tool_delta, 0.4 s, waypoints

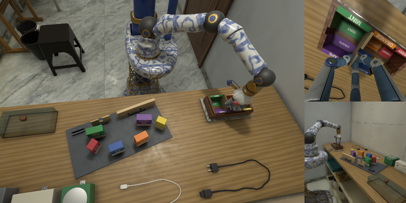R 471 741 413, -6 100 2, 99 6 16, 3, tips 0 -13 147, 7 4 145, -5 4 146. Base. Camera 1610, 5 87 50, 100 -6 0

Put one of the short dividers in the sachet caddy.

R500500502500499500497t500505498i496497498m505496497 B500500500
